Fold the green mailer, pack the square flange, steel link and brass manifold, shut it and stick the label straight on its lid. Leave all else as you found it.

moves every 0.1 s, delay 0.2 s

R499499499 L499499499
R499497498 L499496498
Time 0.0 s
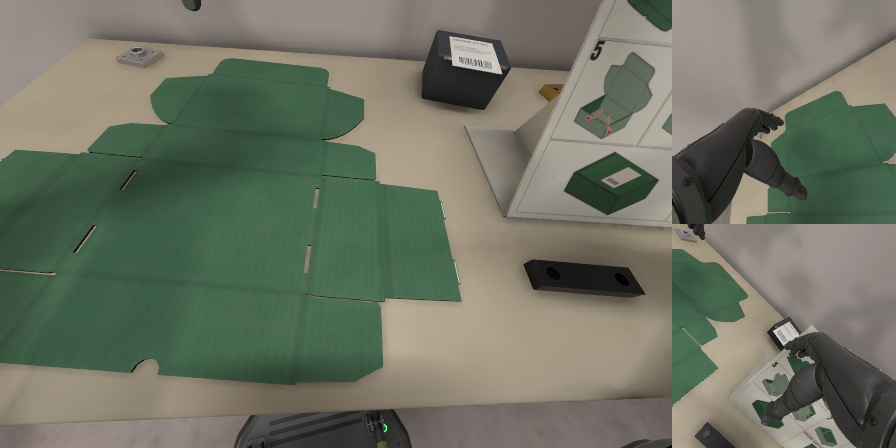C557 R562505302500600500480500598096t515488623i521606624m504606625r487607622l472604602e618513265 L466521334500600500519500402096t515512623i521394624m504394625r487393622l472396602e421524277 E488538

R499491496501500500500e500494499 L500491497501500500500e503494498
R500485495e501488497 L500484496e504489496
R500479495e501482496 L500478495e506483494
R500476496e499480498 L499476496e508481493
R499473498e496478501 L499473498501500500500e510478493
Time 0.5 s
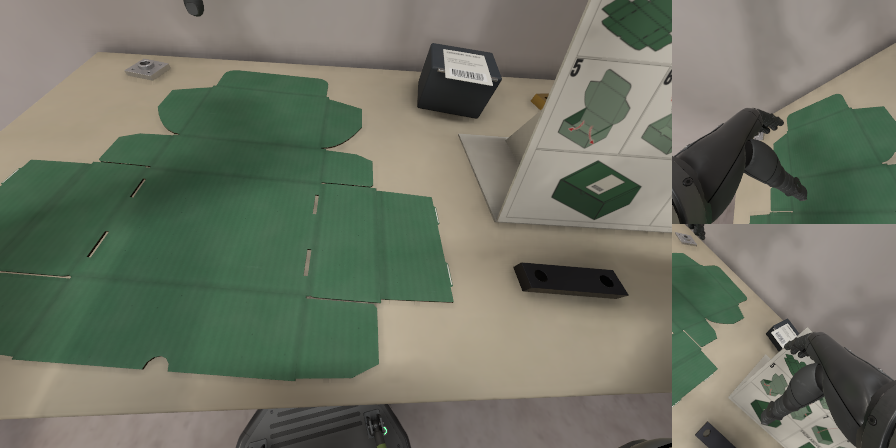C556 R561505304500600501480499598096t515488623i521606624m504606625r487607622l472604602e618515267 L466521336500600501519501402096t515512623i521394624m504394625r487393622l472396602e421526279 E488538

R498473499501500500500e496477500 L499472499e510477493
R499476500e498480499 L499476499e508478492
R499477499e499480498 L499478499e507479492
R499477499e499479498 L500478499e507478492
R499477498e499478497 L499477499e507477492
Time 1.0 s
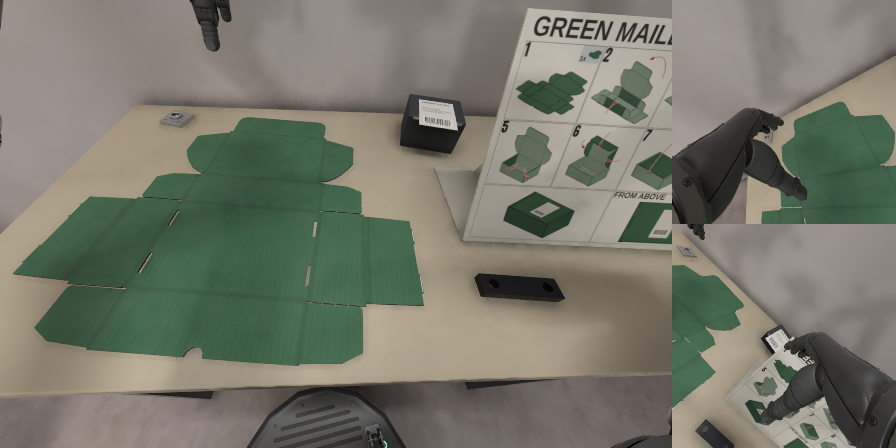C551 R559508314500600502480498598096t515488623i521606624m504606625r487607622l472604602e614519277 L463524345499600502520502402096t515512623i521394624m504394625r487393622l472396602e423531285 E488538

R499477499e499478496 L499478499e506477492
R499479499e499480497 L499479499e506479493
R499480500e499481497 L499480499e506480494
R499480500500500500500e499482498 L499481500500500500500e506481494
R499479499e498480498 L499480499e507479494
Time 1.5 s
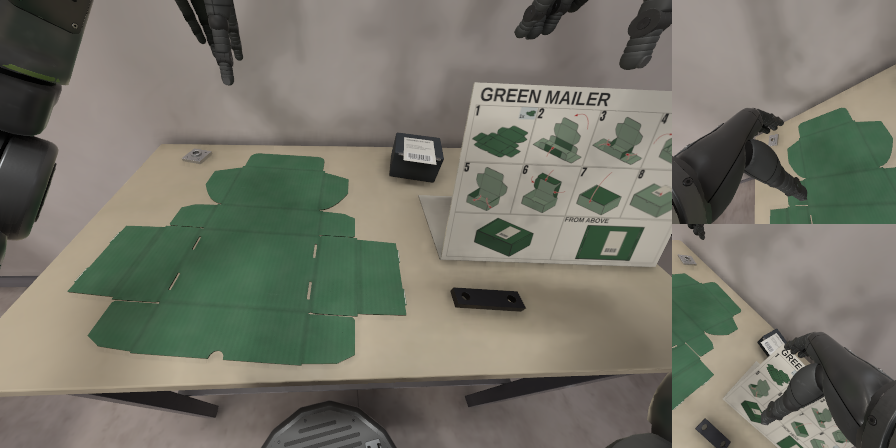C547 R557512323500600502479498598096t515488623i521606624m504606625r487607622l472604602e612523285 L461528354499600501520502402096t515512623i521394624m504394625r487393622l472396602e424534290 E488538

R499478499e499479498 L499478499e507478494
R499477499500500500500e499478497 L499478499500500500500e507478494
R498477499e498478498 L499478499e507477494
R498478500e498479498 L499478500e507477494
R499479500e498480498 L498480500e507479495
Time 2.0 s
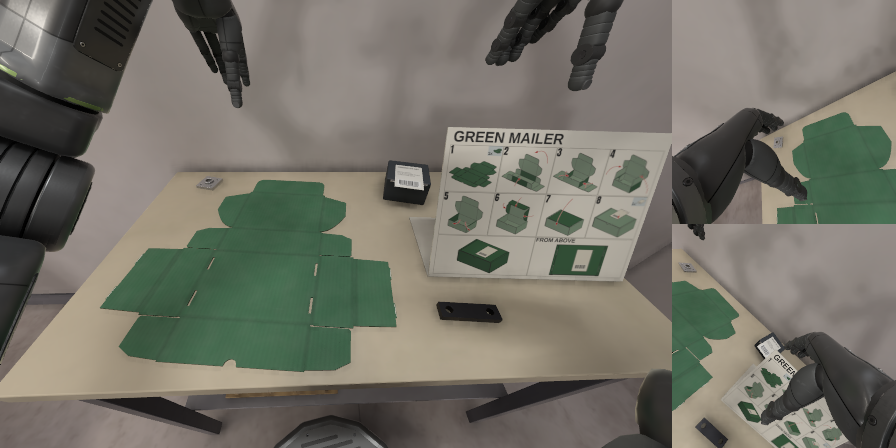C543 R555515331500600501479499598096t515488623i521606624m504606625r487607622l472604602e609527292 L459531362499600501520501402096t515512623i521394624m504394625r487393622l472396602e426537294 E488538

R499480500e498482499 L498481500e507481496
R499481500500500500500e498483500 L499481499e507482496
R499480500e498482500 L499481499500500500500e507481497
R499482500e499483500 L499483500e506483497
R498486499e500486500 L499487500e505487498
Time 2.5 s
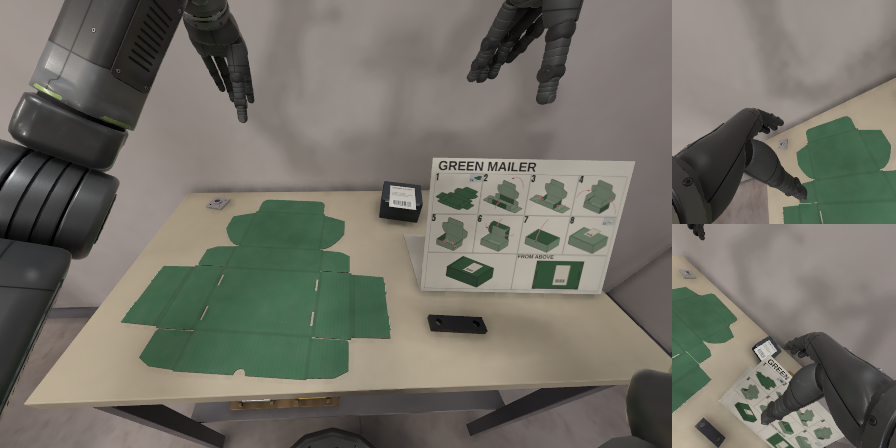C541 R553517338500600501479499598096t515488623i521606624m504606625r487607622l472604602e607529297 L457533368499600501521501402096t515512623i521394624m504394625r487393622l472396602e428539297 E488538

R498492499499500499500e500491500 L499493500e505494500
R499497500e499497501 L499498499499500500500e504500501
hold
hold
R499497497 L499497498
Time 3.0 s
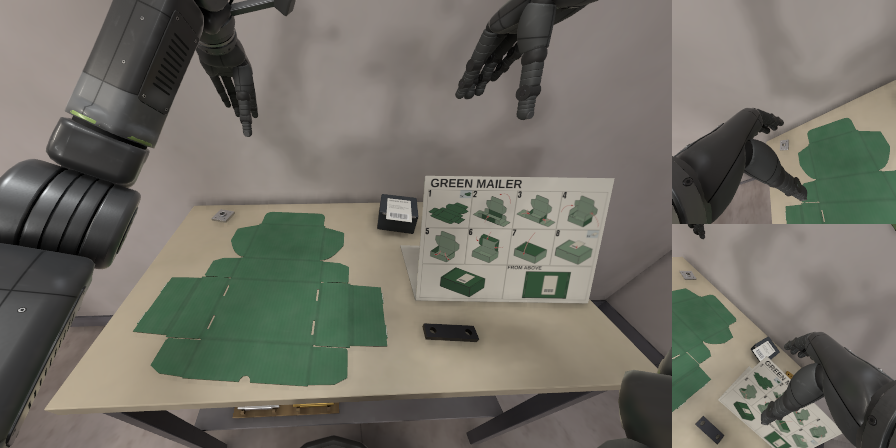C539 R553521341500600500479501598096t515488623i521606624m504606625r487607622l472604602e606530300 L457537372499600500521500402096t515512623i521394624m504394625r487393622l472396602e429541299 E488538

hold
hold
B497503497
B490510489
B481519480
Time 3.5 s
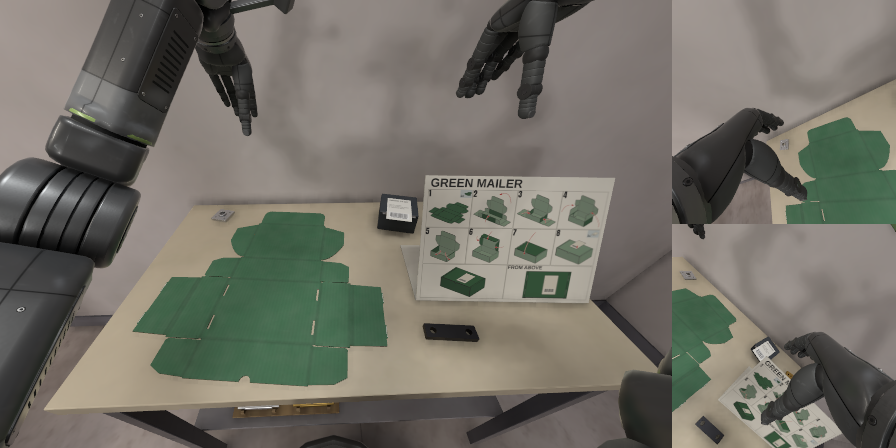C539 R553520341500600500479500598096t515488623i521606624m504606625r487607622l472604602e606530300 L457537372499600500521500402096t515512623i521394624m504394625r487393622l472396602e429541299 E488538

R496496493501500500500 L496496493501500499500 B473527472
B466533466
R497497495 B461539460
B458543456
B456545453
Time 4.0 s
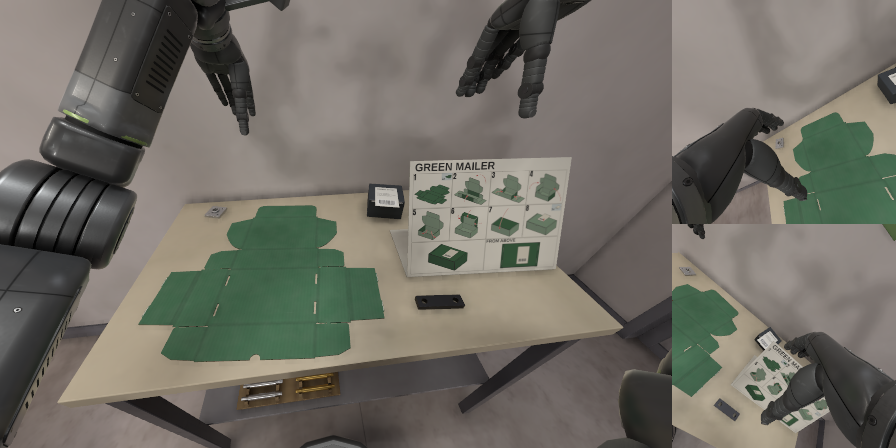C540 R552520340500600500479500598096t515488623i521606624m504606625r487607622l472604602e606530303 L456537371500600500521500402096t515512623i521394624m504394625r487393622l472396602e428542300 E488538

B455546452
B456545454
B460542458
B463538461
B469531467
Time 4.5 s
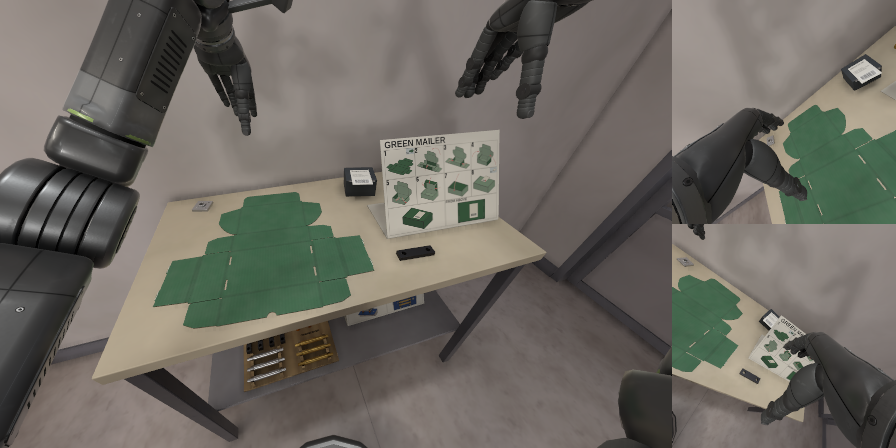C539 R552520341500600500479500598096t515488623i521606624m504606625r487607622l472604602e606530305 L456537372500600500521500402096t515512623i521394624m504394625r487393622l472396602e430541302 E488538

B476523475
B484516483
B492508492
hold
hold
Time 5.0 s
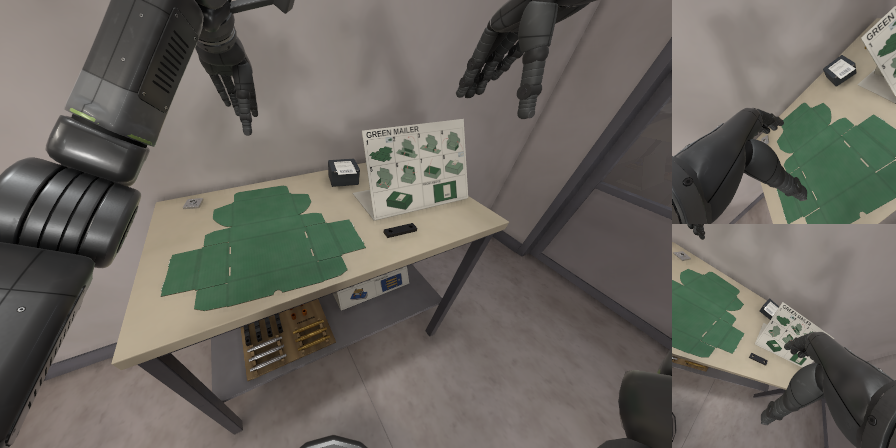C539 R553520341500600500479500598096t515488623i521606624m504606625r487607622l472604602e607531302 L457536372500600500521500402096t515512623i521394624m504394625r487393622l472396602e430541301 E488538

hold
hold
hold
hold
hold
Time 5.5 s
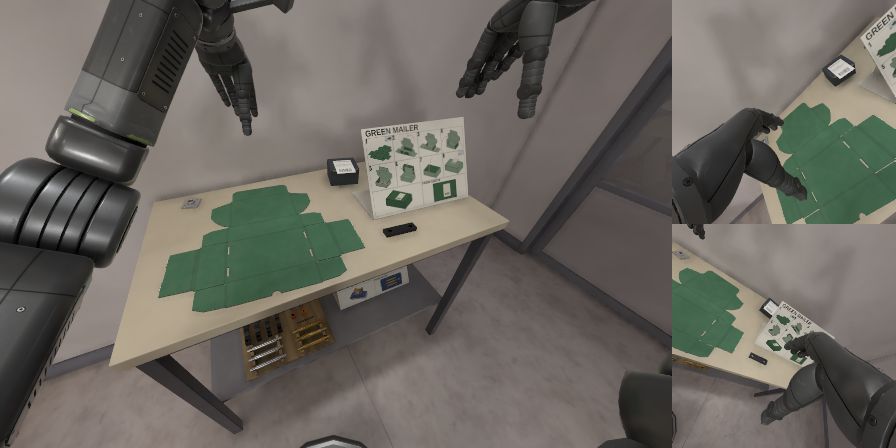C539 R553520341500600500479500598096t515488623i521606624m504606625r487607622l472604602e606530299 L457537372500600500520500402096t515512623i521394624m504394625r487393622l472396602e429541299 E488538

hold
hold
hold
E504501
E524507
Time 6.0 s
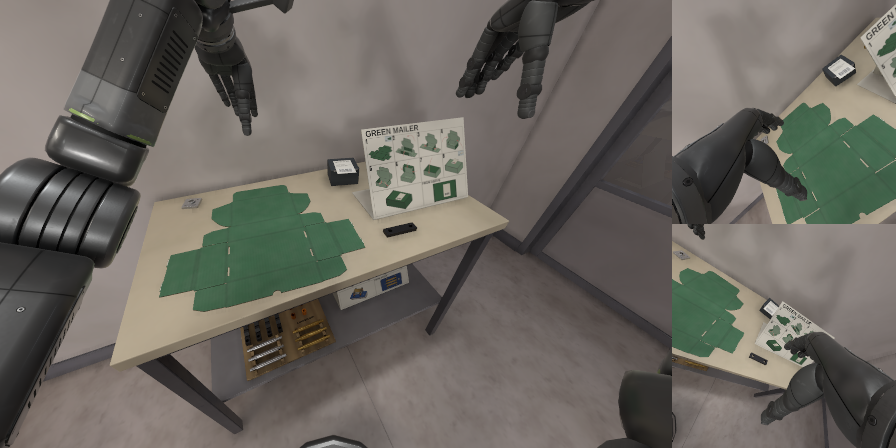C539 R553520341500600500479500598096t515488623i521606624m504606625r487607622l472604602e606530300 L457537372500600500521500402096t515512623i521394624m504394625r487393622l472396602e429541299 E488538

E553516
E579523
E587525
E573521
hold
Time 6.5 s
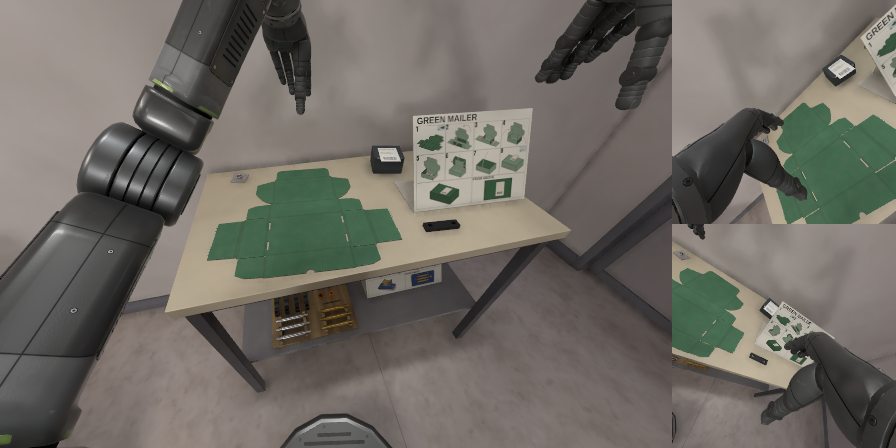C543 R577519327500600500502500600096t515488623i521606624m504606625r487607622l472604602e619529274 L490535378500600500498500400096t515512623i521394624m504394625r487393622l472396602e447540314 E501541

hold
hold
hold
hold
hold
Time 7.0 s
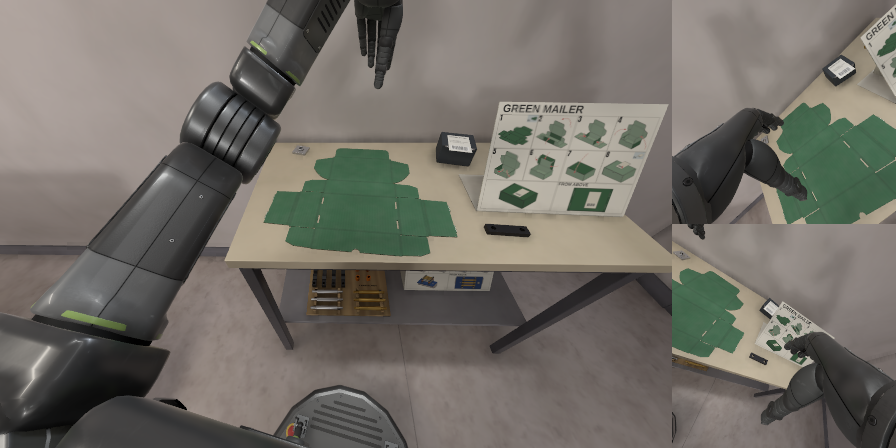C547 R594518310500600500522500598096t515488623i521606624m504606625r487607622l472604602e626528250 L520534378500600500478500403096t515512623i521394624m504394625r487393622l472396602e465539323 E513545

hold
R465500511503494516500e499503506 L492498501e493498500
R432500523505488534500e498511515 L485499503500499500500e485496502
R414495523504486544500 L480505505e479500505
R415488515500487548500 L481512505499499500500e479506506
R421478505495488550500 L482516504e478507505
R431469498490488551500 L484516503e476508504
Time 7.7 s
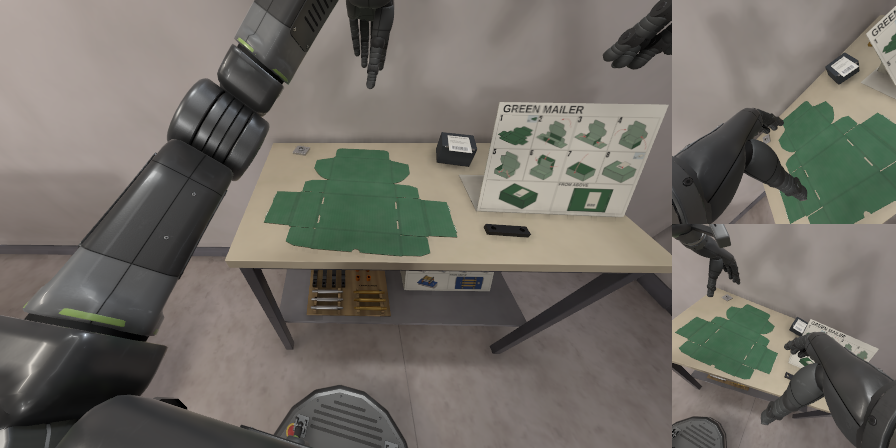C547 R571517317463593502509501600096t515488623i521606624m504606625r487607622l472604602e624531255 L516535379500600500478500402096t515512623i521394624m504394625r487393622l472396602e459538325 E513545

R443462493485489551500 L484518502499499500500e478507504
R453457491481489550500 L484518503e479507503
R467453492478488548500 L484518504e479509502
R479452495475488547500 L484517503499499499500e484514502
R493453500472487545500 L485518503e487516502
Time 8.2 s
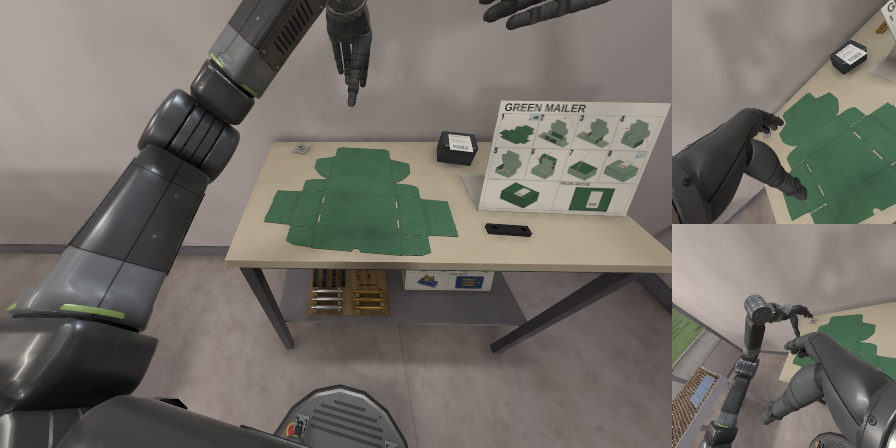C547 R536499315407529476480518596096t515488623i521606624m504606625r487607622l472604602e621542267 L508544381499600499480498402096t515512623i521394624m504394625r487393622l472396602e448542326 E513545

R503455504470486543500 L485519503e487515502
R513458511469485541500 L485518503500499500500e486513501
R520464517468485540500 L485518503
R527471525466483540500 L485519503499499500500
R532478531466482539500 L486519503
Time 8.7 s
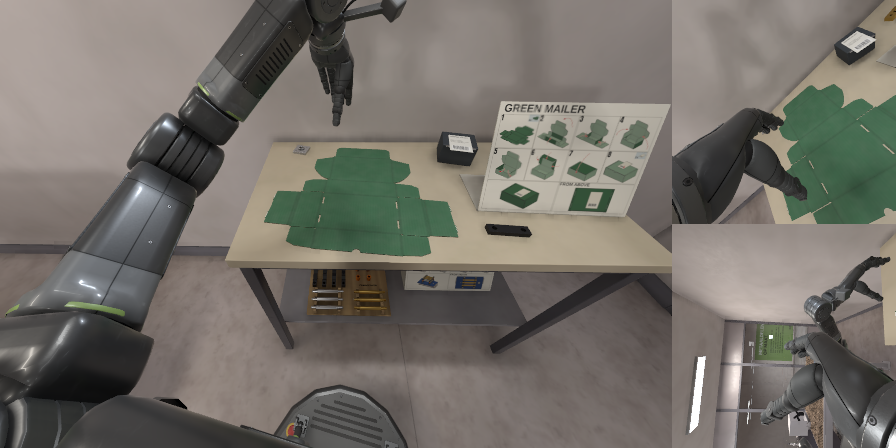C547 R534473315426443463440530574096t515488623i521606624m504606625r487607622l472604602e615555276 L501555383500600498481498402096t515512623i521394624m504394625r487393622l472396602e440550327 E513545

R535487538466482537500 L486518503
R537496545465482537500 L486518503500499500500
R540510554466485538500 L486519503
R544522561466491539500 L486519503499499501500
R547532563467497537500 L486519503
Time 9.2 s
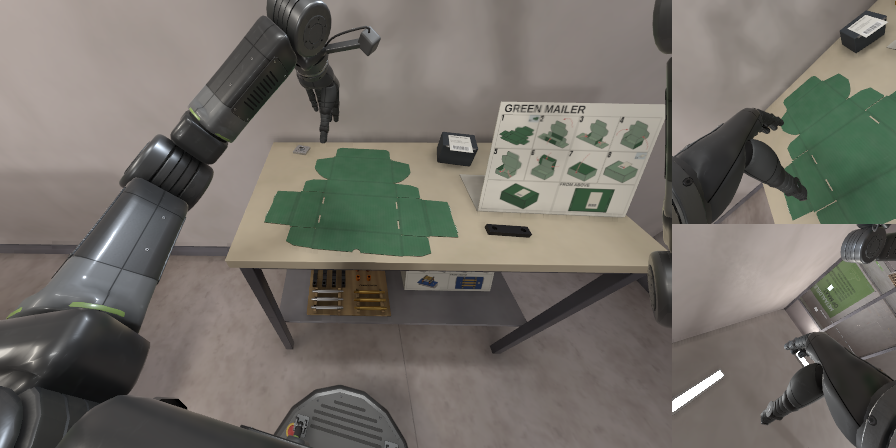C547 R553462334489401501407511535096t515488623i521606624m504606625r487607622l472604602e607567282 L494565385500600497482497402096t515512623i521394624m504394625r487393622l472396602e433557326 E513545

R548538560468501536500 L486519503499499500500
R544549556469502536500 L486518503
R535557550470498536500 L487519503500499500500
R521559543474491538500e466523510 L487519503500499500500
R509556537479485540500e463521511 L487519502
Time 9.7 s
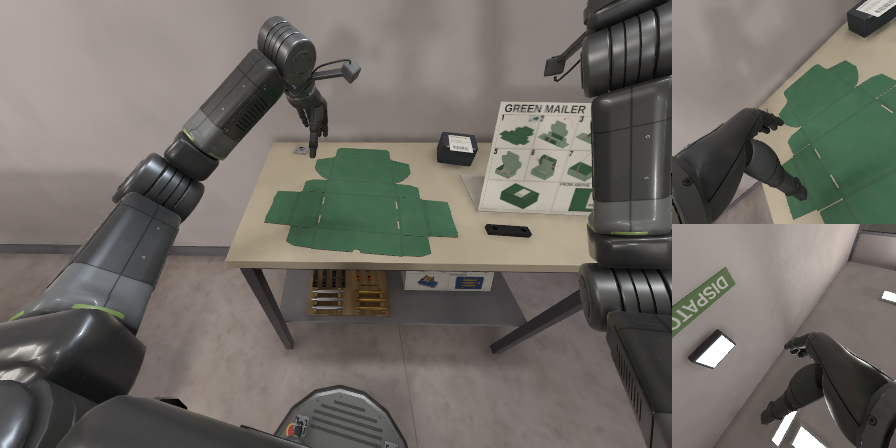C547 R579480368548431554412467535096t515488623i521606624m504606625r487607622l472604602e597580286 L486575387500600495484495401096t515512623i521394624m504394625r487393622l472396602e426564324 E513545

R497555532482479543500e468517508 L486519502500499500500
R490551527485477544500e486510502 L487519503499499500500
R485546522487477545500e500504498 L488519503
R482546520486478545500e507501496 L489519502
R479547515483481546500e508500496 L488519502500499500500
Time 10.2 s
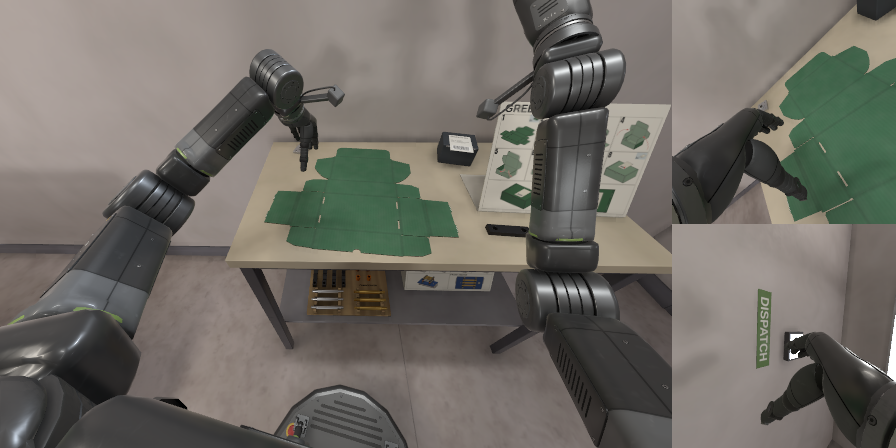C547 R583512389551498586442426533096t515488623i521606624m504606625r487607622l472604602e584589290 L480586389500600495485495401096t515512623i521394624m504394625r487393622l472396602e421570322 E513545

R476551512480483546500e506501497 L488519503
R475554509477486545500e504502498 L488520503499499500500
R475557508473487543500e499503499 L488520503
R471565502468488537500e501501498 L488520502500499501500
R467574494463488529500e501501498 L488519502500499501500
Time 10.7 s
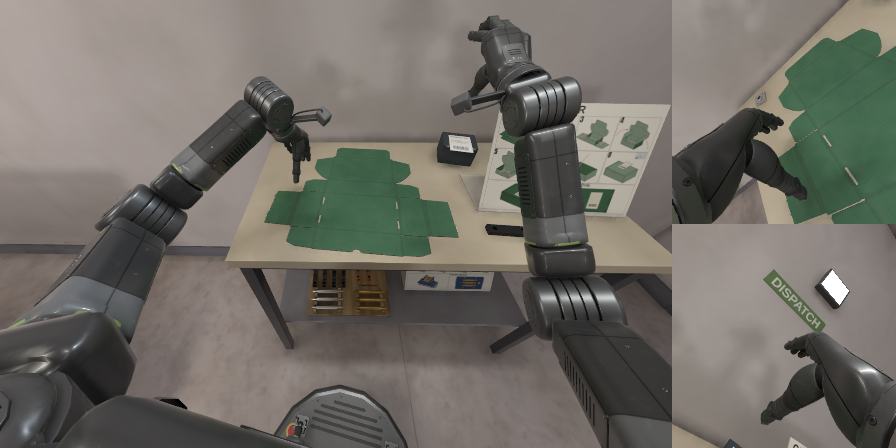C547 R569541398500550586498414550096t515488623i521606624m504606625r487607622l472604602e586590288 L473597391500600493486493401096t515512623i521394624m504394625r487393622l472396602e416575319 E513545

R472581485460491518500e500503499 L489520502500499500500
R480584480460492508500e497503501 L490521502500499500500
R494583477462495496500e498499502 L491521502499499500500
R510581476464496485500 L491520502
R531575481470498472500 L493521501500499500500
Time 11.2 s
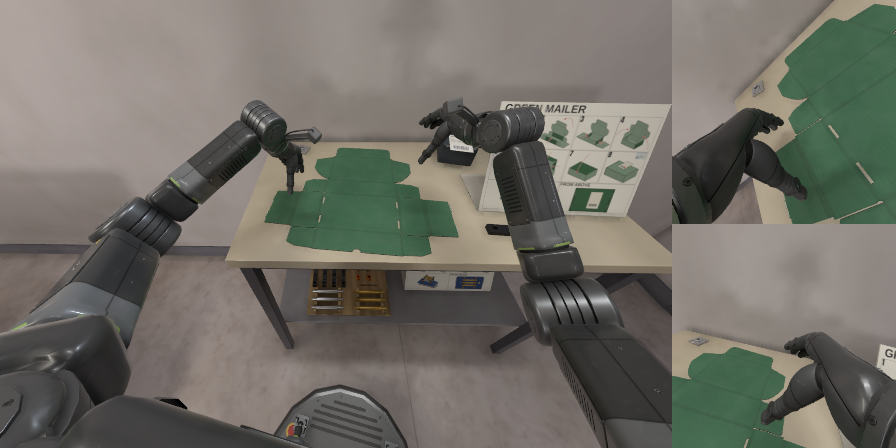C547 R554582392460584537516467593096t515488623i521606624m504606625r487607622l472604602e586592287 L467608393499600493488493401096t515512623i521394624m504394625r487393622l472396602e413579316 E513545

R543565487478499466500 L495520500500499500500
R533539493488499476500 L498513499
R514513497495500490500 L499504499
hold
R500498498
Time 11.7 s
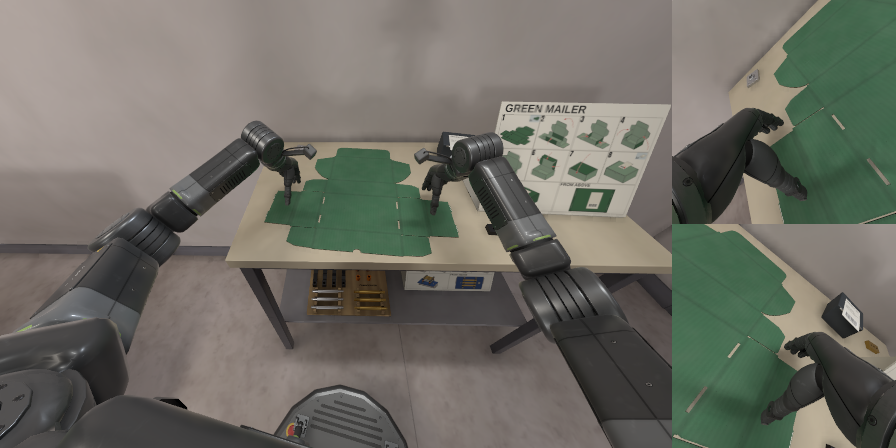C547 R568618382497600492510508599096t515488623i521606624m504606625r487607622l472604602e586589288 L464618393500600491489491401096t515512623i521394624m504394625r487393622l472396602e411583314 E513545

hold
hold
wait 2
R500498499 L501497498
hold
hold
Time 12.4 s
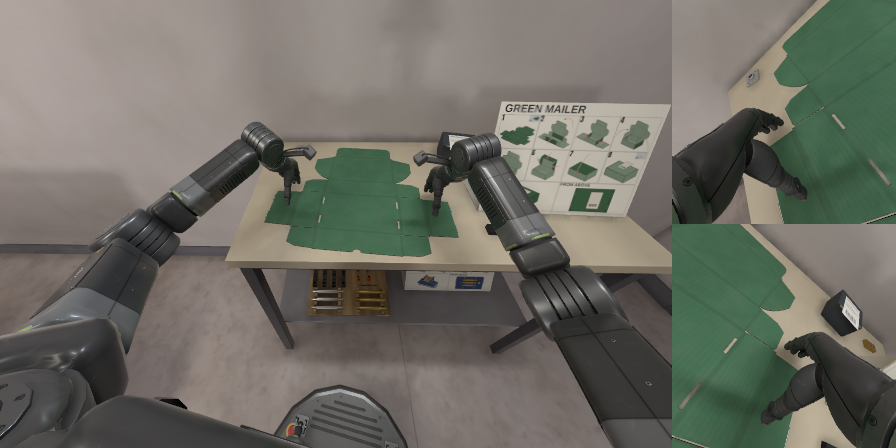C547 R569618382499600491511509599096t515488623i521606624m504606625r487607622l472604602e586588289 L464618394500600491489491401096t515512623i521394624m504394625r487393622l472396602e411583314 E513545

hold
R500506498 L502507499
R500514498 L503515499500500501500
R501517498 L502518498
R501514497 L500514497
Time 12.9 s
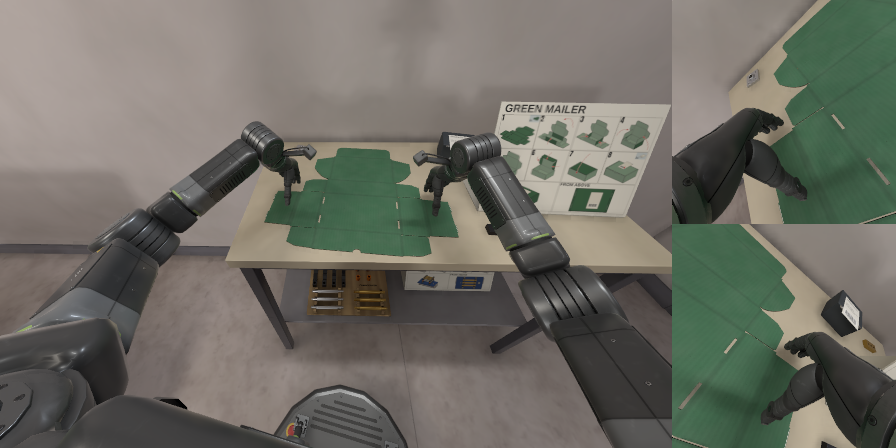C547 R568619382499600491511509599096t515488623i521606624m504606625r487607622l472604602e586589289 L464619394500600492489492401096t515512623i521394624m504394625r487393622l472396602e411584314 E513545

R498507489501499500500 L497508487500499500500
R495502480500498500500 L494503475
R493502475 L492502469499498500500
R493501475499498500500 L491501468m500504501
R493501475m500497501 L491501468498498500500
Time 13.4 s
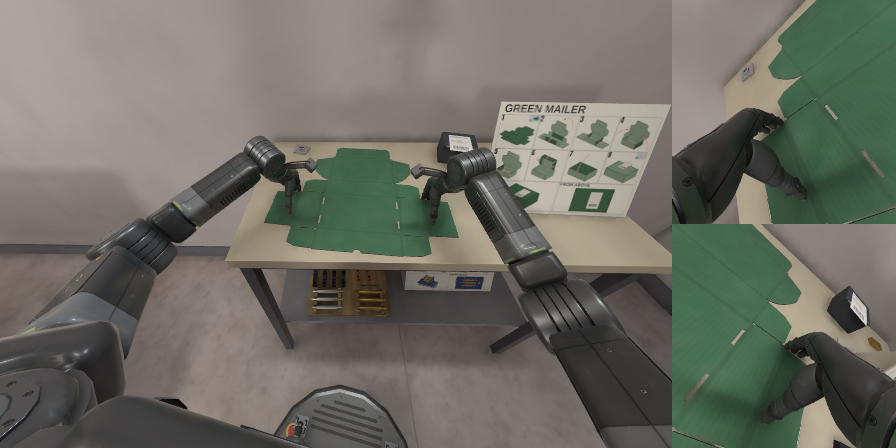C547 R567624379499600492510508599096t515488623i521606624m504608625r487607622l472604602e587594285 L463625389499600493490493401096t515512623i521393624m504391624r487393622l472396602e408587311 E513545

R493501475499498500500 L492501468498498500500m500504501
R493501474m500497501 L492501468499498501500m500505501
R493501474498498500500m500497501e510507487 L492502468499498501500i500502501
R493501474498498500500m501496501 L492501468498498500500
R493501475 L492501468498498500500m500504501
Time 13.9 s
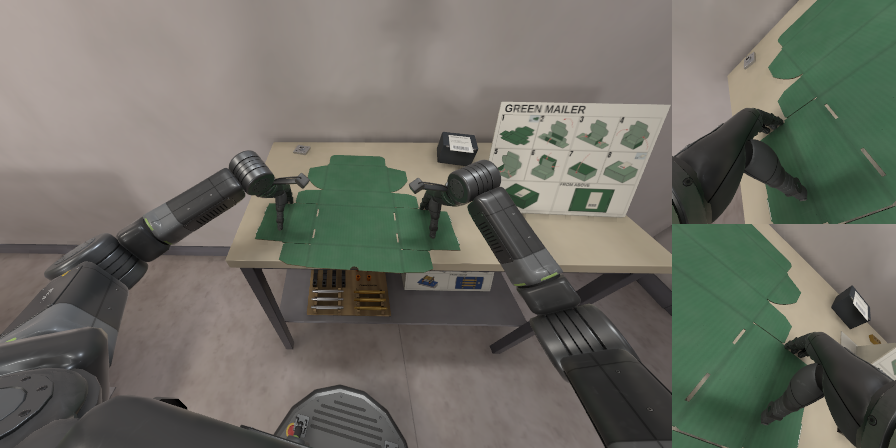C547 R564624367500600493507507600096t515488623i521606624m504608625r487607622l472604602e592601278 L459625374499600493493493400096t515512623i521394624m504392625r487393622l472396602e397588303 E513545

R493502475499498501500 L492501468498498500500
R493502475m500496501 L492501468m499504501
R493501474498498500500 L492501468498498500500
R493501475498498500500m500495501 L492502470
R496501484 L495502480
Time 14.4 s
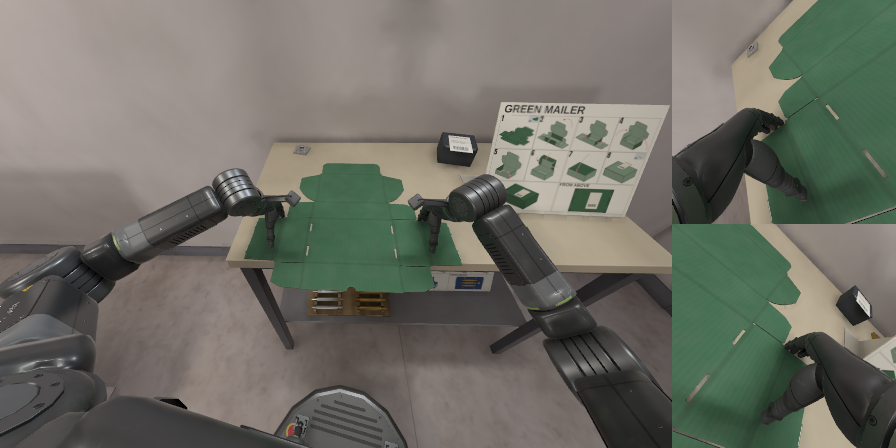C547 R560625355500600493504507600096t515488623i521606624m504607625r487607622l472604602e597605271 L456625359500600493496493400096t515512623i521395624m504393625r487393622l472396602e388587295 E513545

R499502493
R500502498 Li499500500m500504502
Rm500497500
L500502498
R499493497t500505501i500495501m500499500r500494500l500496502 L499495499499502500500
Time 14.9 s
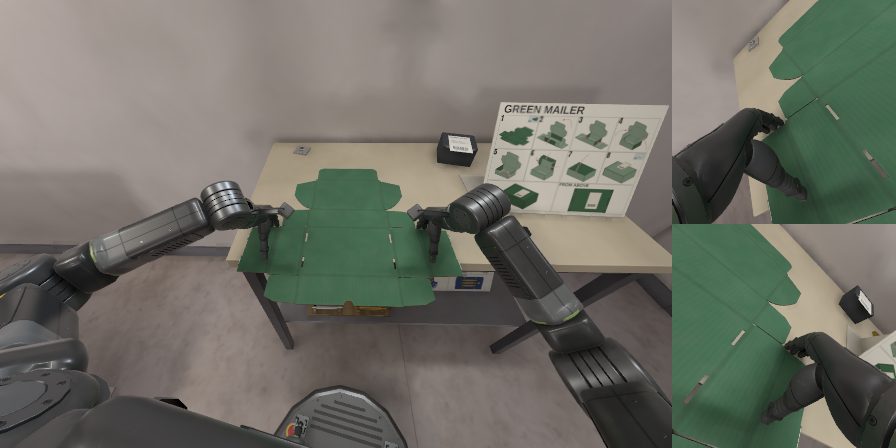C547 R558625349500600493502507600096t515488623i521606624m504605625r487607622l472604602e598607269 L453625351500600493498493400096t515512623i521395624m504394625r487393622l472396602e384585291 E513545

R496478495t500511501i500489501m500500501r500489500l500492504 L498482500500507499500i501500500
R490471492t500512501i500488501m500501500r500488500l500493504 L496475503501512498500m501502500
R482478485500500501500t500504501i500498500m500498500r500496500l500497502 L494478505503516498500m500498499
R476490480501500501500t500513501i500495501m500492500r500498500l501497501 L493486505504518497500m500497499
R473497478t500504500i500496500m500496500r500496500l501500500 L494488505504519497500m500497499
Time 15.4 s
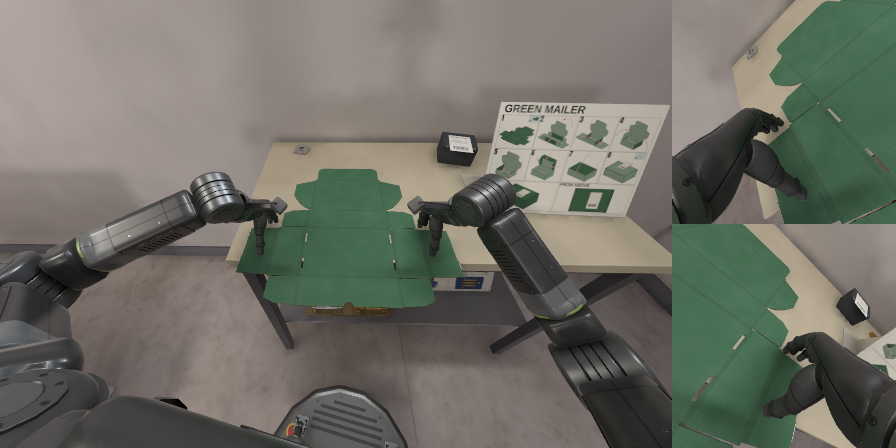C547 R556618347500600492502508600087t515498624i521595625m504605626r488596622l472598606e597604271 L452619352500600494488494401096t515512623i521396625m504397627r487393622l472396602e382581290 E513545

R473500478501500501500t500500499i500497500m500494500l500496501 L494490505504519497500
R474501478501500501500t500498499i500498499m500490500r500496500l499498501 L494491506504519497500
R473501478501500501500t500508500i500497500m500497500r500499500l500498501 L494491506504519497500
R474501478501500501500t501524499i500488500m500496500r500499500 L494492506504519497500
R474501478501500501500t500499500i501500500m500497500 L494492506505519497500
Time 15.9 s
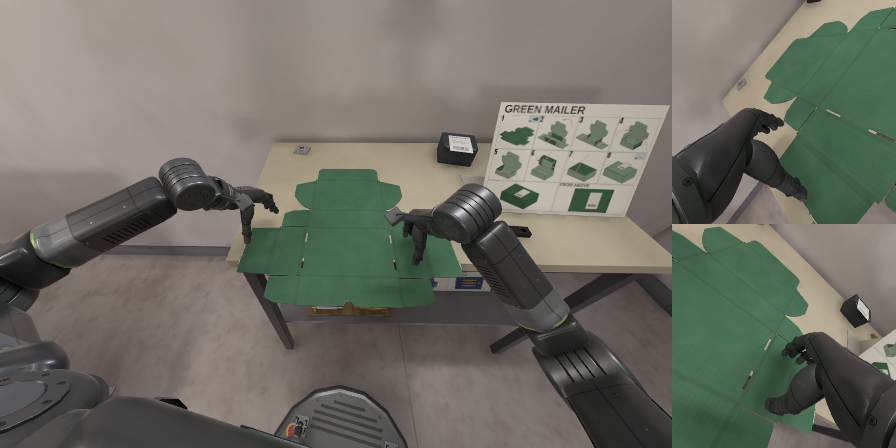C547 R542616337498600494502506600075t515503625i521591626m504595626r488591622l472592608e593608271 L449614355504600500456502410096t515512623i521396625m504394625r487393622l472396602e376574284 E513545

R473501478501500501500i500504500m500496500 L494492506505519497500
R473501478501500501500 L494492505504519497500
R474501479501500501500e486506503 L494493506504519497500
R474501479501500502500e485505503 L494493506504519497500e501500503
R474501479e489500506 L494493506504519497500
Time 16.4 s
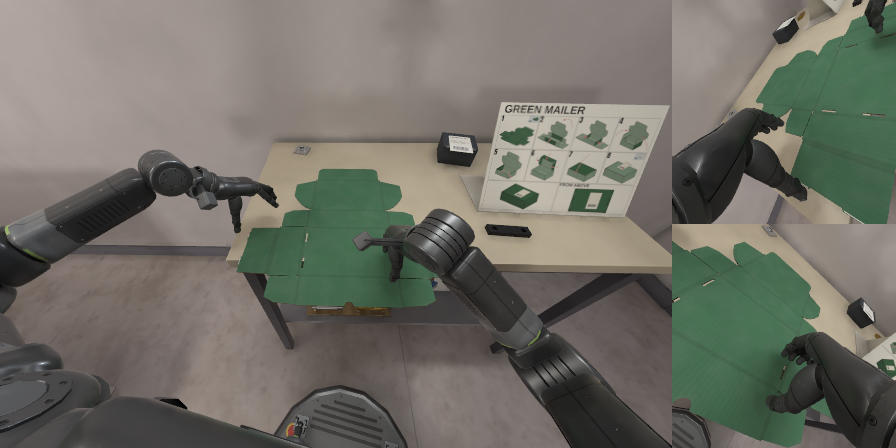C547 R528617326497600496502504600069t515506625i521589626m504590626r488590622l473592608e586613271 L446610359510599505429511431096t515512623i521396625m504394625r487393622l472396602e374572281 E513545

R473500478501500501500e493493511 L494492506504519497500
R473500478501500501500e495488515 L494493506504519498500
R470501476501500502500e492486519 L496494505503514498500
R465502473502500502500e485483522 L498497502502507499500
R472501477e484487518
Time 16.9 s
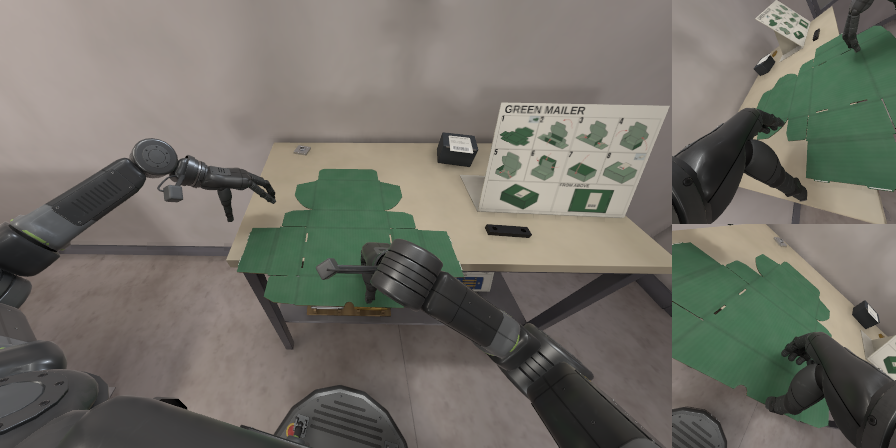C547 R514618315495600499502501600070t515505625i521590626m504590626r488590622l473592608e581612275 L443607363518598507411519459096t515512623i521396625m504394625r487393622l472396602e376574285 E513545

R486499487e490493510
hold
R501500499
hold
Li500498499
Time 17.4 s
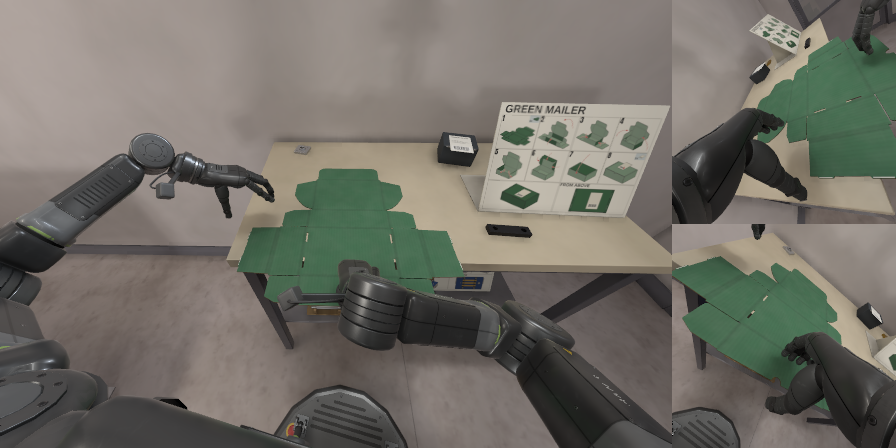C547 R503618306494600501502500600070t515505625i521590626m504590626r488590622l473592608e576606282 L442606363519598508409521465096t515512623i521396625m504394625r487393622l472396602e377574285 E513545

Lt517491502i500494498m500497500
Lt548461497i502482492m500488497r499493498l499498499
Lt558432479i504468480m500468489r498479491l496494496
Lt535414460i505470478m500467486r497474486l492488490
Lt494422455i503483485m500471481r496474481l491486488
